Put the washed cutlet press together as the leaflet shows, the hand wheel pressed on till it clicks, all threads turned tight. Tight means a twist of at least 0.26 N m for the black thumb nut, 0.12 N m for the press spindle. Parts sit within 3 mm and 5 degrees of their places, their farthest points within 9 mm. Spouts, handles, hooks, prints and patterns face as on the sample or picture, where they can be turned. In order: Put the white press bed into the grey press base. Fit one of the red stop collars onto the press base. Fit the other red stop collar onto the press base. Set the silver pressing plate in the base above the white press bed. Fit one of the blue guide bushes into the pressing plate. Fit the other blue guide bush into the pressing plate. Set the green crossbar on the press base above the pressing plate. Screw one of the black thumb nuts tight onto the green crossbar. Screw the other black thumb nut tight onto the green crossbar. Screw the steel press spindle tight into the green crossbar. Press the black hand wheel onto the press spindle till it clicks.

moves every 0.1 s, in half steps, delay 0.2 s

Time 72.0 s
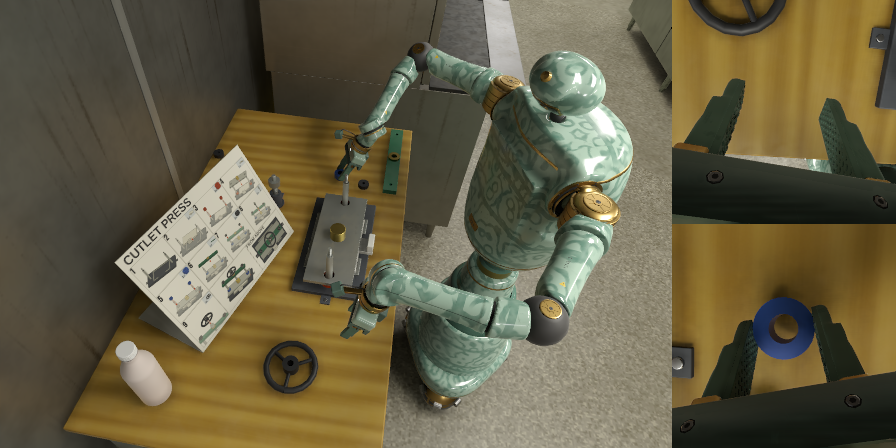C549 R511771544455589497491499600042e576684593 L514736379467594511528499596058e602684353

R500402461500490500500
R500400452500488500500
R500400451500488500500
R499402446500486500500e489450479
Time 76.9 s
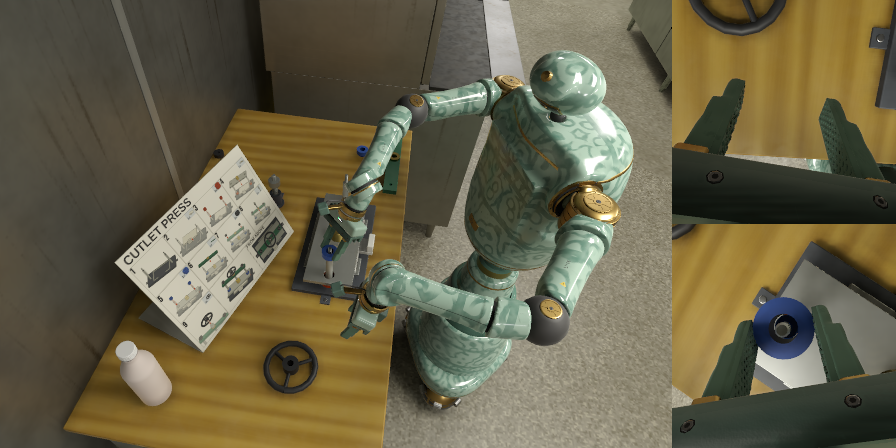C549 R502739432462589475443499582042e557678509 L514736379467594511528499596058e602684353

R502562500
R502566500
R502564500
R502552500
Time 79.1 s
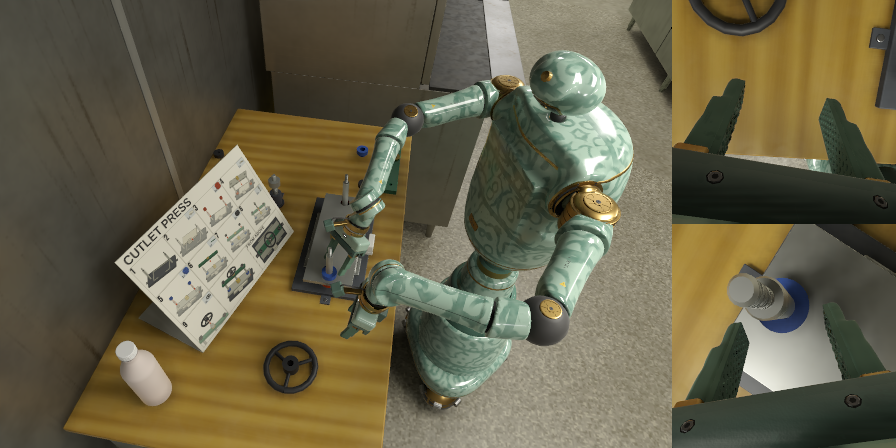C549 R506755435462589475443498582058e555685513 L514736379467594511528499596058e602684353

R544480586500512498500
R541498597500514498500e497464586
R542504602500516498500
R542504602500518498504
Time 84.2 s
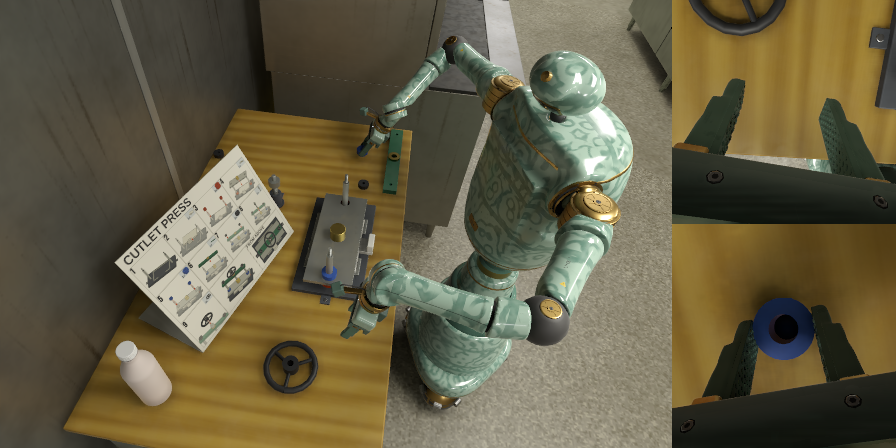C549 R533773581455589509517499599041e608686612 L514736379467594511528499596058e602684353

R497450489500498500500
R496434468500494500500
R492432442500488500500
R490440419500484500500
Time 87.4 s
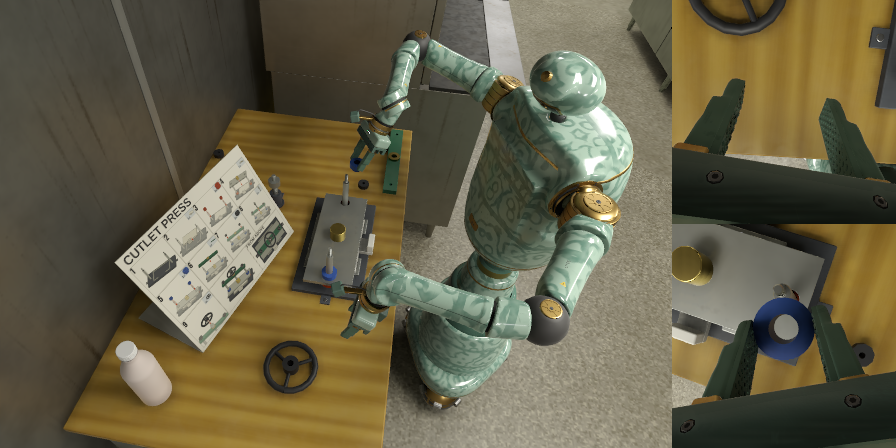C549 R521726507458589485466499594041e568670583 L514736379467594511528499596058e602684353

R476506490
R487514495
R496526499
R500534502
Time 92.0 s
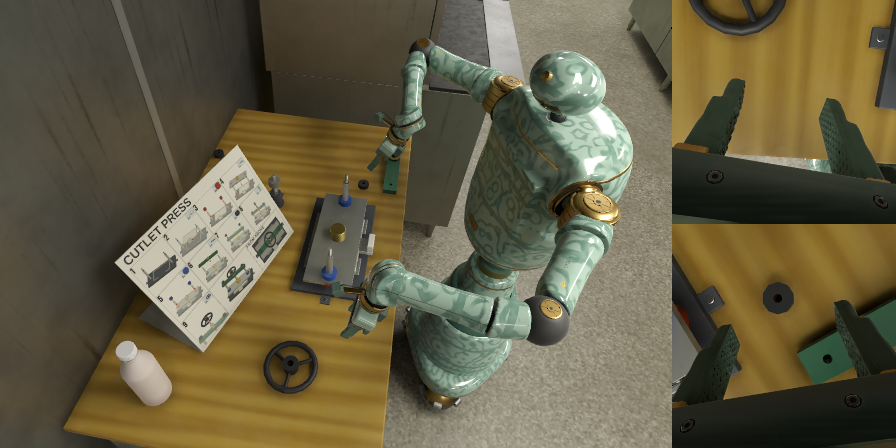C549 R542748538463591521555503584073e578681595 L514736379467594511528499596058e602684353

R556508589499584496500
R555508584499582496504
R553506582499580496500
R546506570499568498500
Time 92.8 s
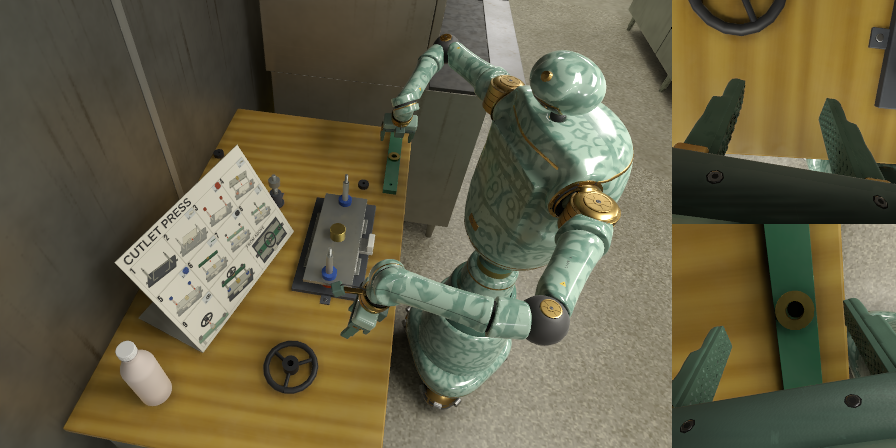C549 R562751571504593538599501489086e600684609 L514736379467594511528499596058e602684353

hold
hold
hold
hold
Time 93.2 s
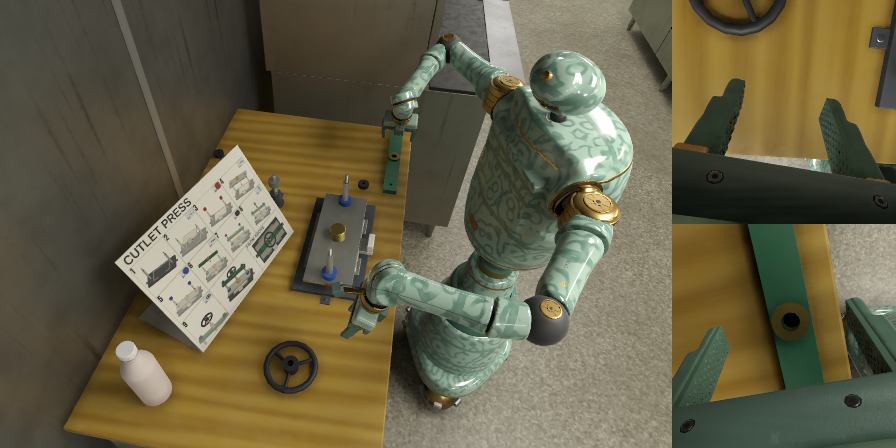C549 R563751573506593537599500483089e602684610 L514736379467594511528499596058e602684353

R499518498500500500493
R499540496500500500480
R499562496
R499578496500500500497
R501578496
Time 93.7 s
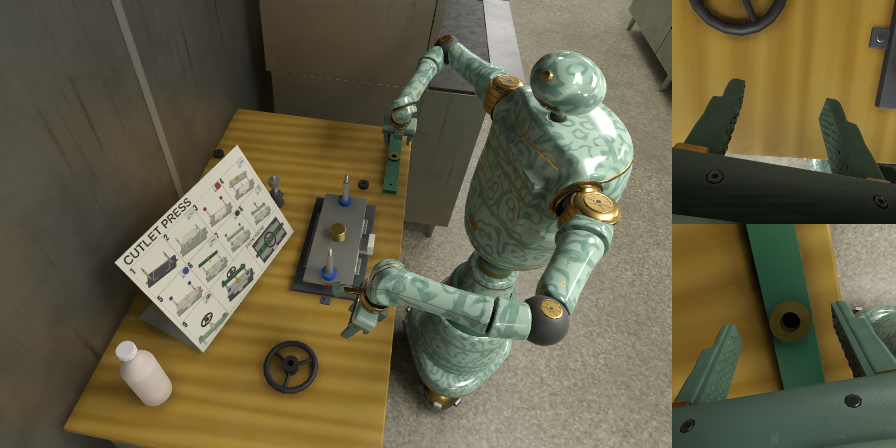C549 R563757572507593537599500483069e600685609 L514736379467594511528499596058e602684353

R501570496
R500552498e482508491
R502534500e487506493
R500516500
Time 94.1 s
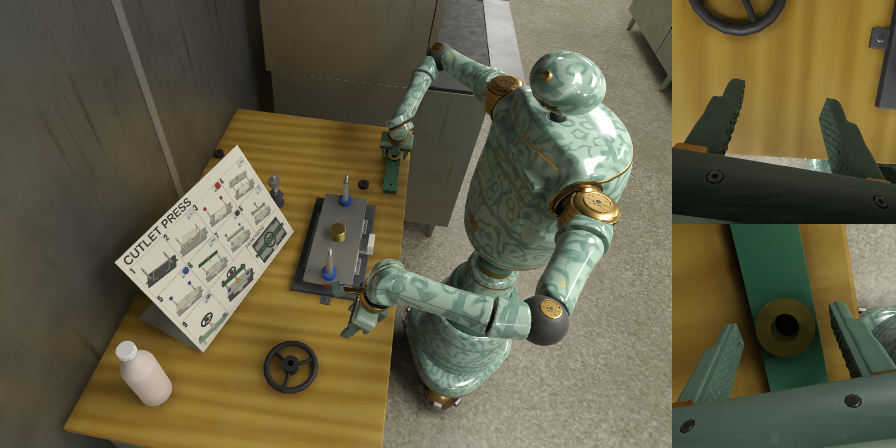C549 R563773572507592538599500483066e595690606 L514736379467594511528499596058e602684353

hold
hold
hold
R502498500500500500460
R502498500500500500460
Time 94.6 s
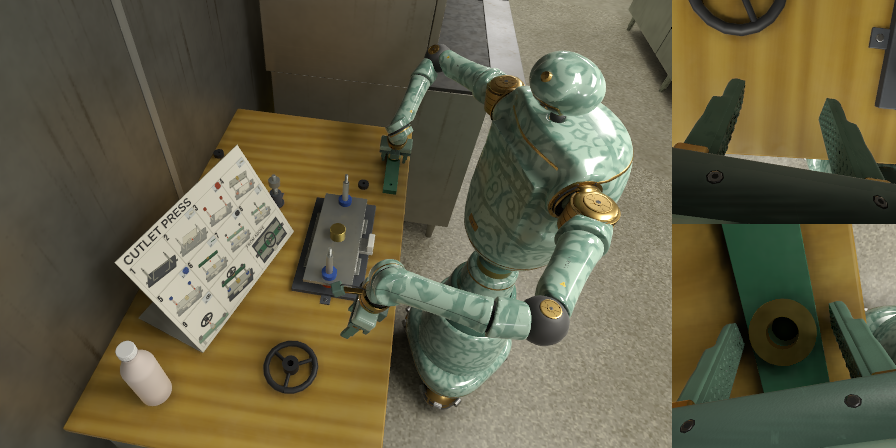C549 R563776572507592537599500483066e593691605 L514736379467594511528499596058e602684353

R500500500500500500460
R500500500500500500490
R500490500500498500490
R500472500500498500490
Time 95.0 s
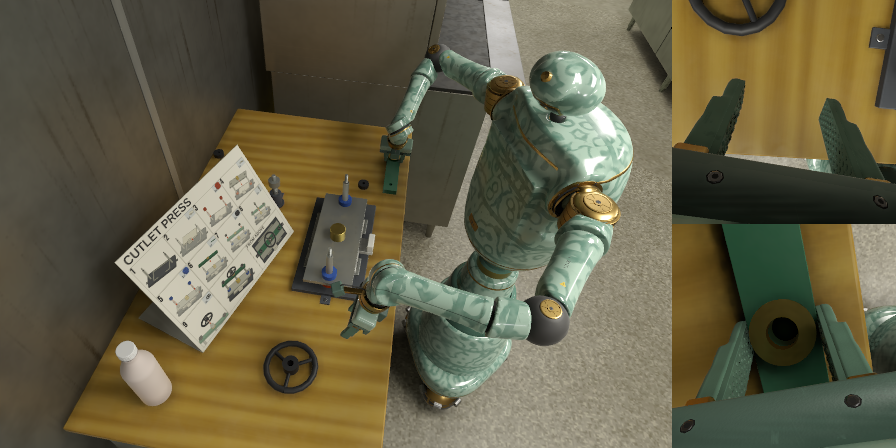C549 R563776572507592537599500483048e593691605 L514736379467594511528499596058e602684353

R496446491500492500500
R489422477500478500500
R475412459500458500500
R463414443500440500500
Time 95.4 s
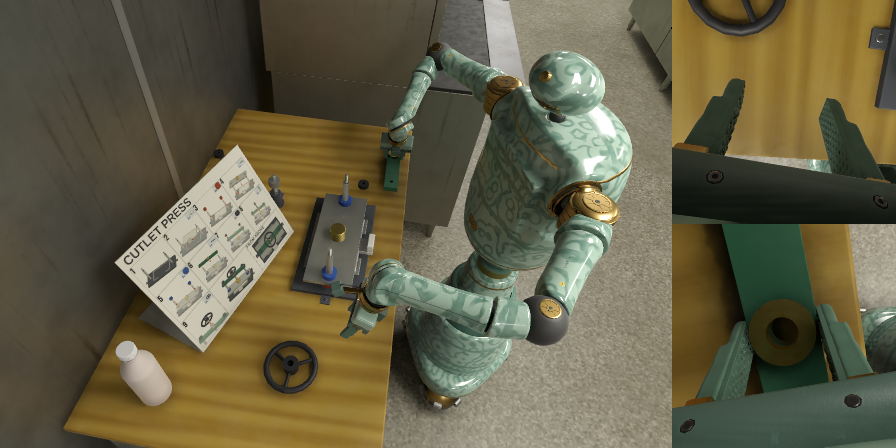C549 R563771571506593537599500486048e595689606 L514736379467594510528499596058e602684353

R456418431500428500500
R456420429500428500500e459466475
R455420427500426502500e460462471
R456422423500424502500e463458474
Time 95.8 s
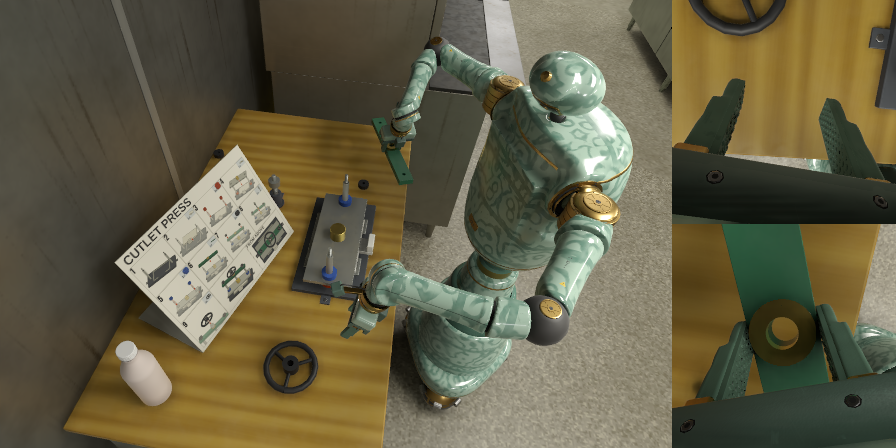C549 R555753560490593536596499527048e590684604 L514736379467594510528499596058e602684353

R456426421502424500500e466458473
R453428418501424502500
R452434413500424502500
R452440411500424502500
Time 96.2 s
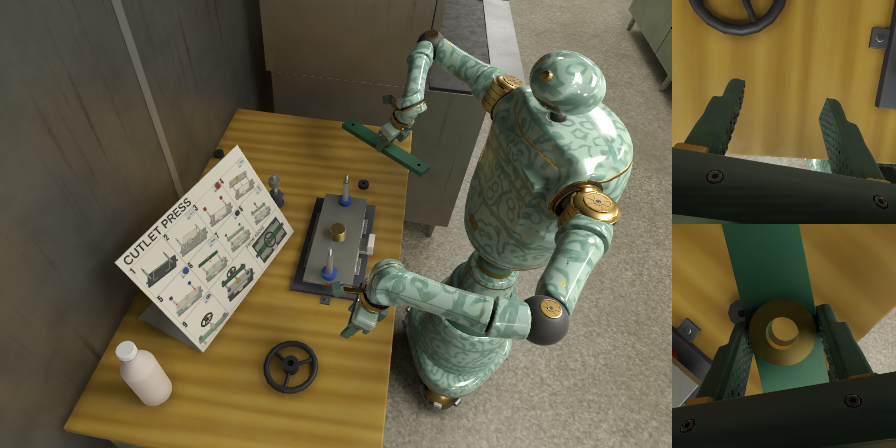C549 R546737544472593525566499575048e582675598 L514736379467594510528499596058e602684353

R453448410500426502500
R451454403500424502500
R448464398500424502500
R448476398500424502500
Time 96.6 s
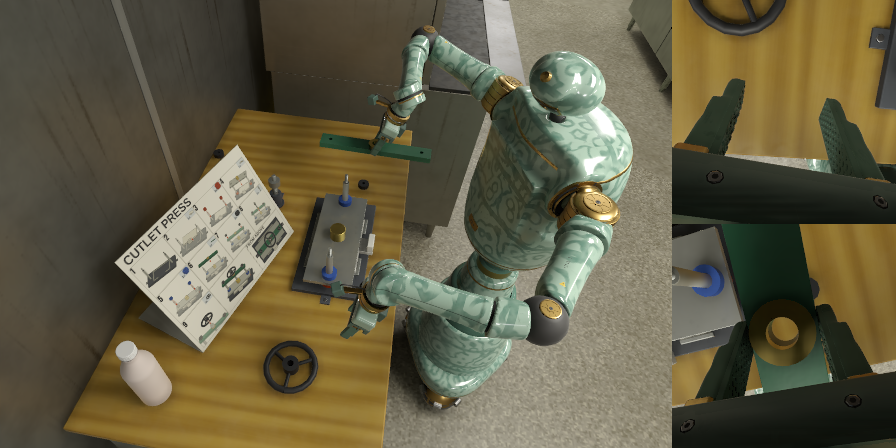C549 R536725525464593506514499599048e575670591 L514736379467594510528499596058e602684353

R448486396498422501500e459496444
R450498396498422501500e458506440
R450506398497422503500e457514433
R453516401497426503500e459516426
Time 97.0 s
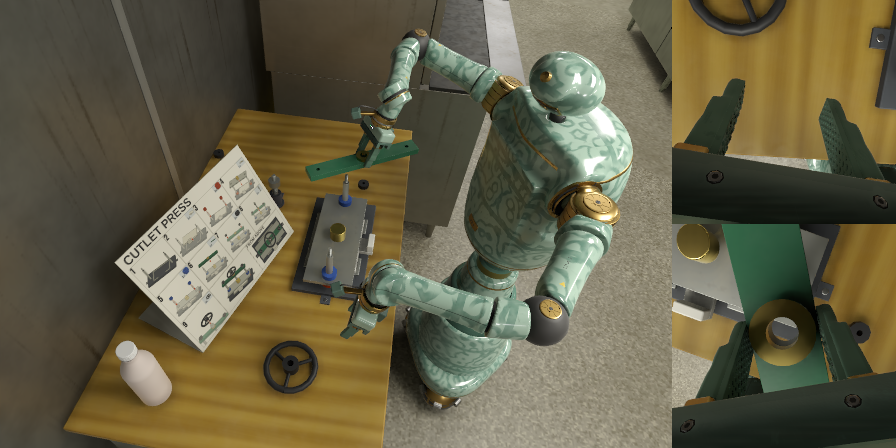C549 R525720503467593485457499590048e566668580 L514736379467594510528499596058e602684353

R454520404498428501500e460520415
R457526409500430502500
R462522422498440501500
R473518444498456501500
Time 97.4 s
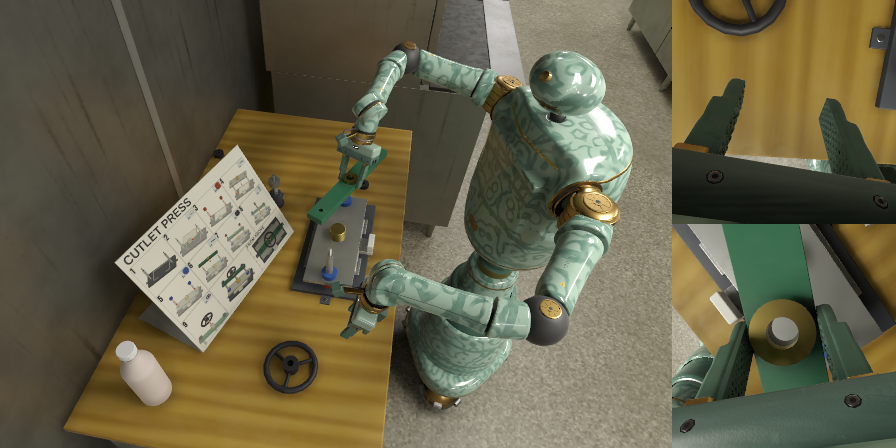C549 R515724481482593469414500551048e557671563 L514736379467594510528499596058e602684353

R483510469500476502500
R494502490500490502500
R500498502
hold
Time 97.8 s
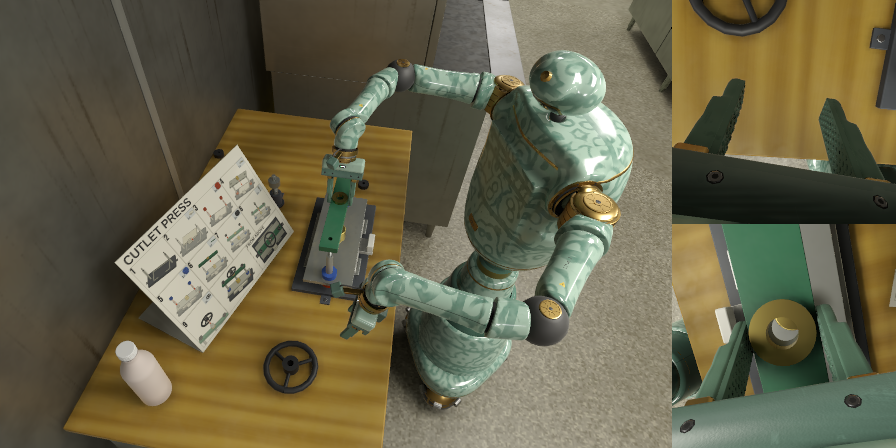C549 R509728468493593464401500517048e553675548 L514736379467594511528499596058e602684353

hold
R502504500500502500500
R502510500
R502510500
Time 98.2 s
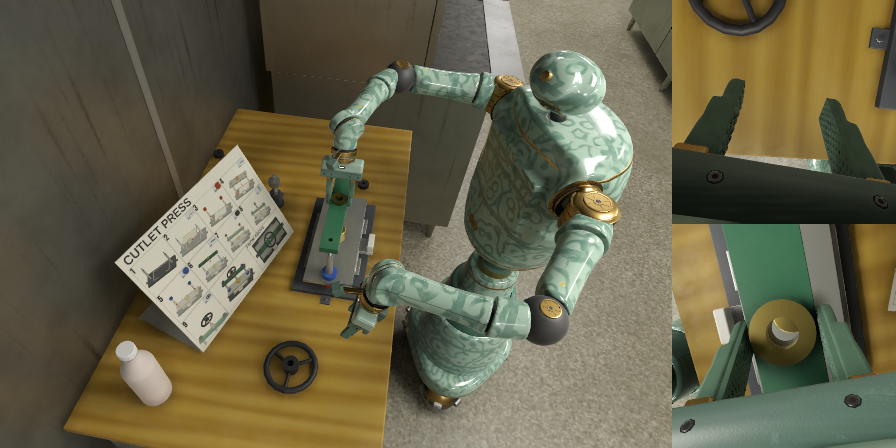C549 R508728468493593464401499516048e553675548 L514736379467594511528499596058e602684353

R502506500
R502504500
R502504500
R501504502
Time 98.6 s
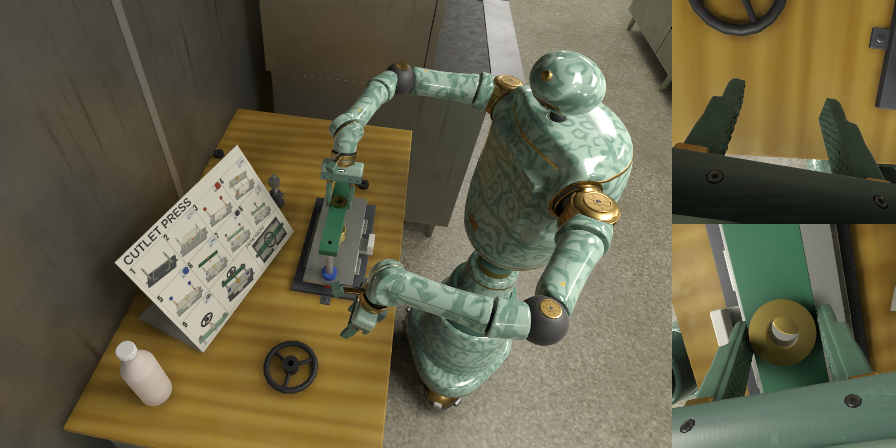C549 R508731468493593464401499517048e553677548 L514736379467594511528499596058e602684353

R501504502
R502502500
R502498500
hold
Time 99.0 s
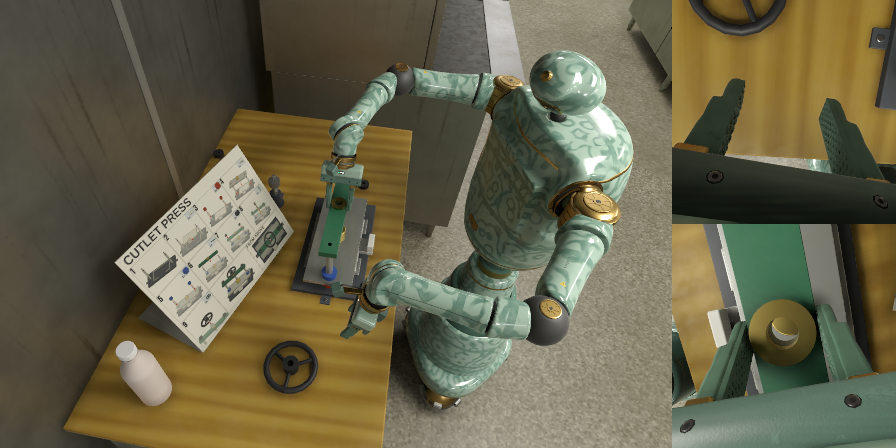C549 R508733468493593464402499517048e553678548 L514736379467594511528499596058e602684353

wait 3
R502494500
hold
hold
R502504500
R502516500
R501520502
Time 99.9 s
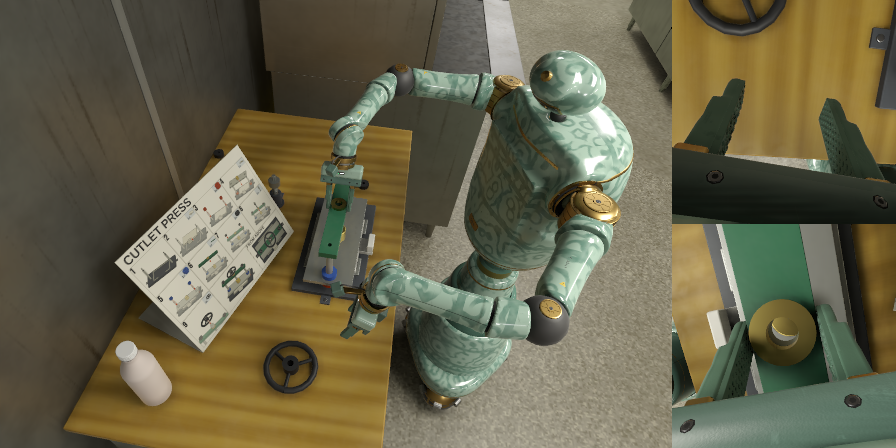C549 R508733468493593464402499517048e553678548 L514736379467594511528499596058e602684353

R501516502
R502514500
R502512500
hold
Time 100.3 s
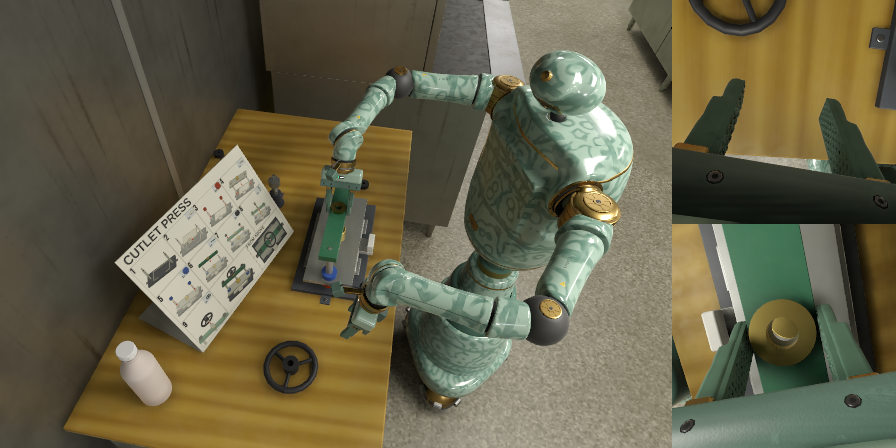C549 R508737468493593464402499517048e552680548 L514736379467594511528499596058e602684353

hold
hold
R502500500500500500516
hold
hold
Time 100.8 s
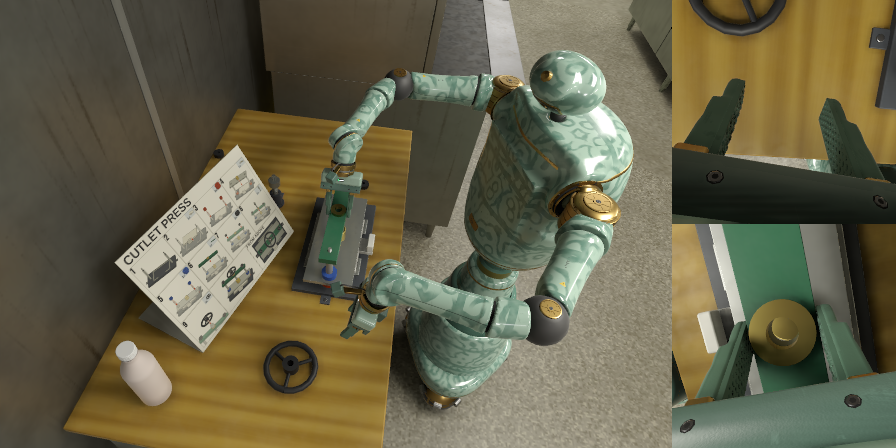C549 R508740468493593464401499517048e552682548 L514736379467594511528499596058e602684353

hold
R500490500
R502470500
R504448507500504500500
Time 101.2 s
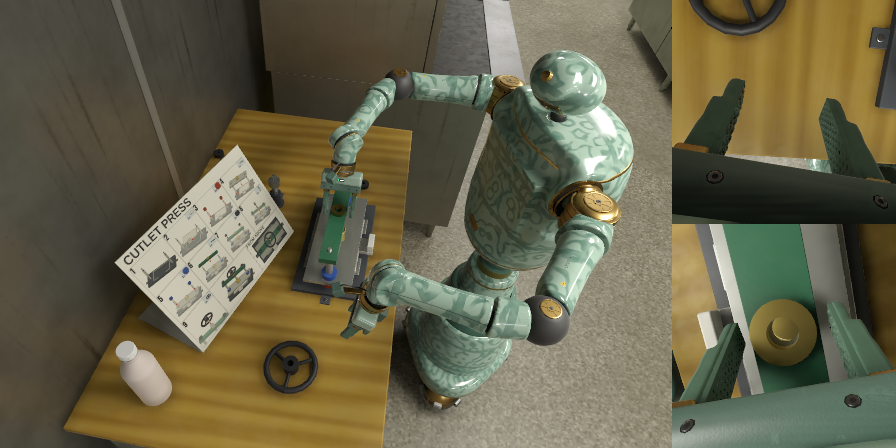C549 R508740468493593464402499517064e552682547 L514736379467594511528499596058e602684353

R509428523500510500500
R517424546502522499503
R525434572503536497500
R531448590503546497500
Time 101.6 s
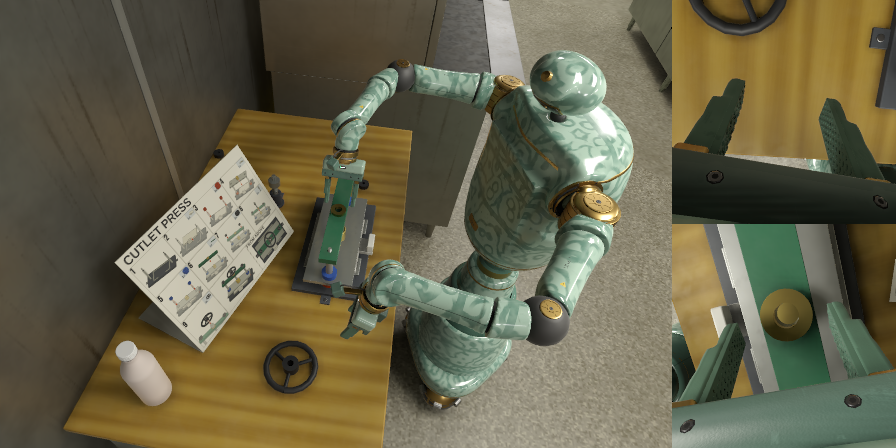C549 R509728471491593465403499523064e553676550 L514736379467594511528499596058e602684353

R535458598505550497500
R536474602505556497506
R538498603505560495500
R536526600506560493500
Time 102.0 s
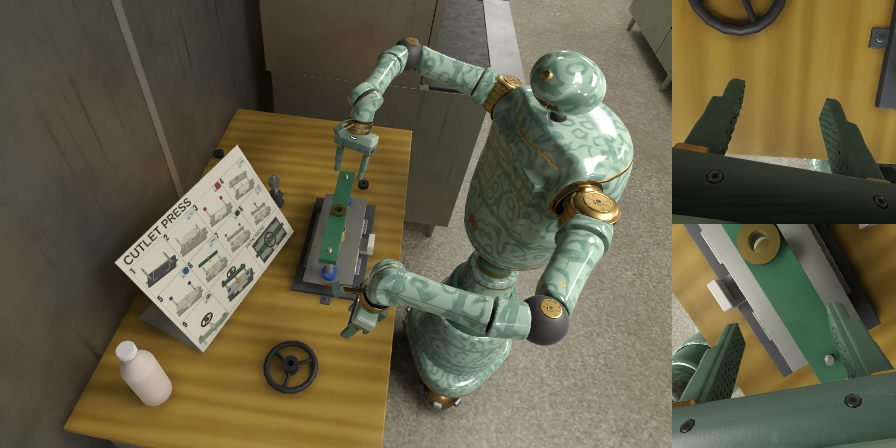C549 R516717490481594472416499554068e559668567 L514736379467594511528499596058e602684353

R532552593504560493500
R530572586503558495504
R528582575503552495500
R526586569503550495500
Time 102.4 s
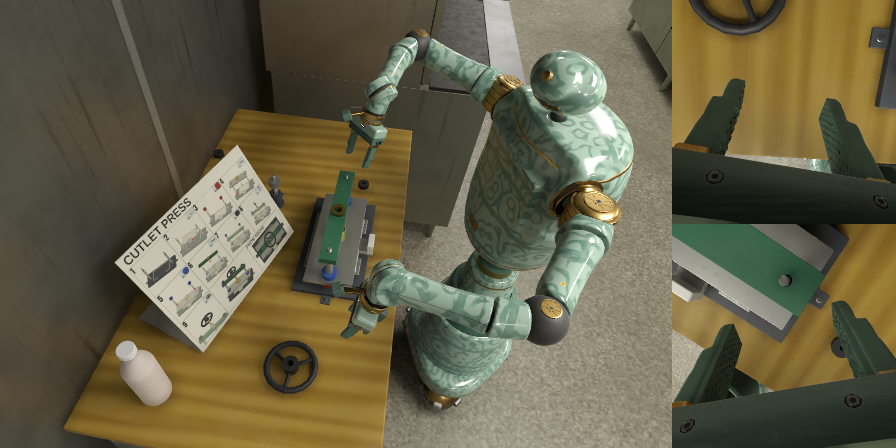C549 R523724510474595484448500585074e568669583 L514736379467594511528499596058e602684353

R524588566501550494500
R525586564501548494503
R525584562503544495500
R522572553503538497500
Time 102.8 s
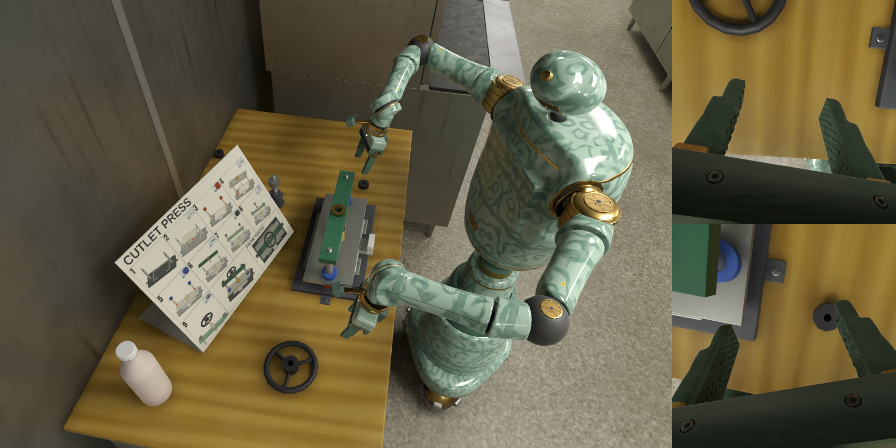C549 R528743525474596495483501598077e574677591 L514736379467594511528499596058e602684353

R517552539500530498500e514518512
R511530523500518498500e507506506
R504512509
hold
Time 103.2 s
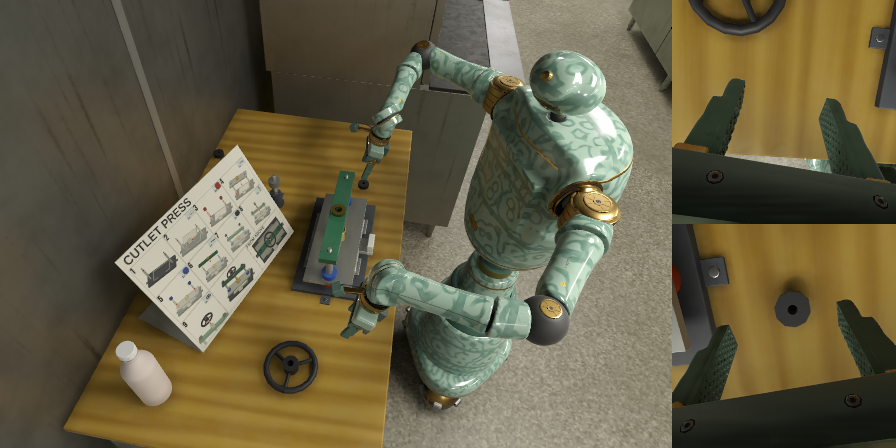C549 R532757535476597502508500600077e578683595 L514736379467594511528499596058e602684353

hold
hold
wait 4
R500510498500500492494
R500524498498500483481
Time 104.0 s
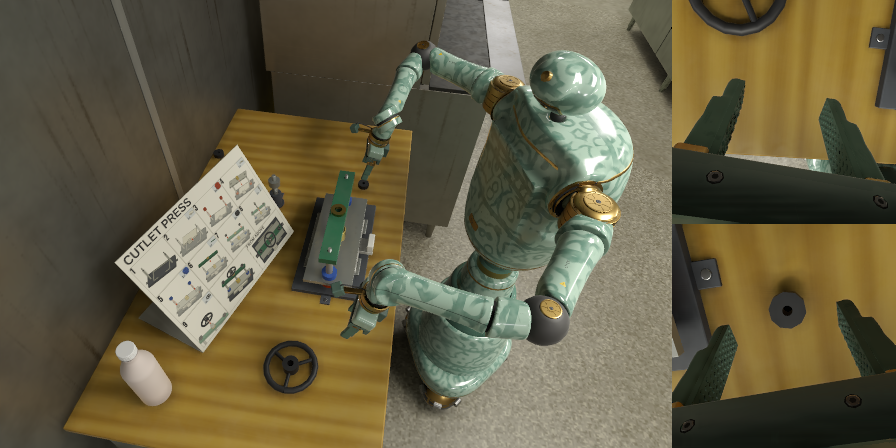C549 R532758536476597503509499600077e579684596 L514736379467594511528499596058e602684353

R502542500496498474500
R504554501496498468500
R502558500498498475500
R502556499500498485500
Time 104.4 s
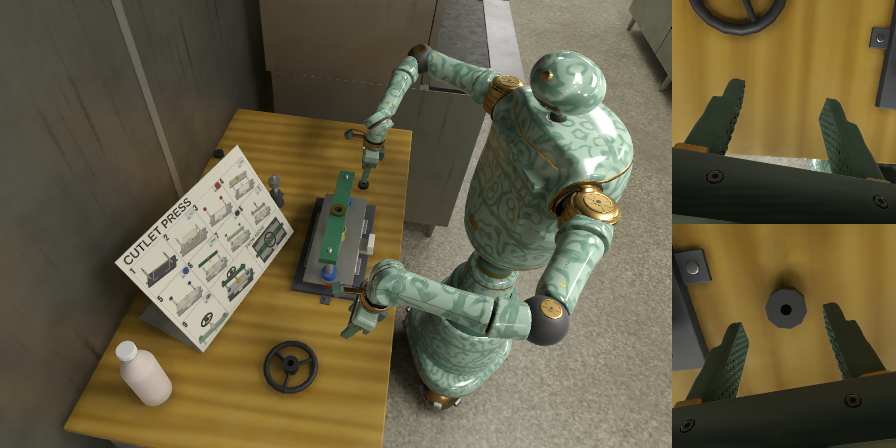C549 R532764536490600501509499600058e576685593 L514736379467594511528499596058e602684353

R502544499
R502530500500500500497
R501514502
hold
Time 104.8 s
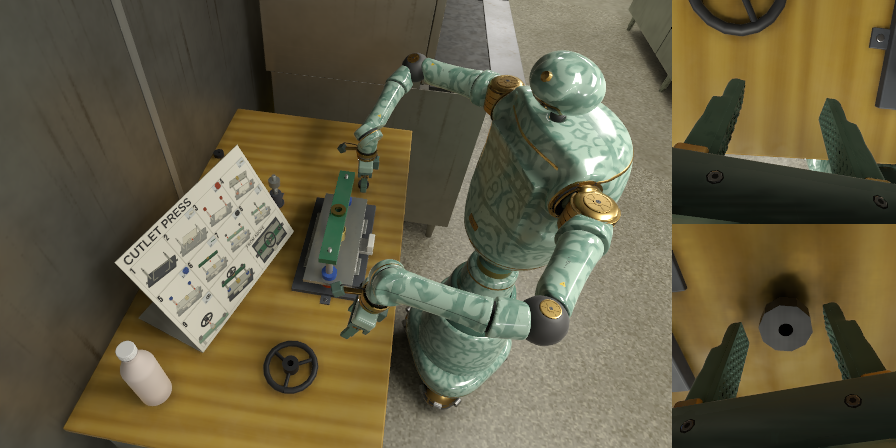C549 R533775535500600501508499600058e572691589 L514736379467594511528499596058e602684353

hold
hold
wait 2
R500500500500500500460
R500500500500500500460
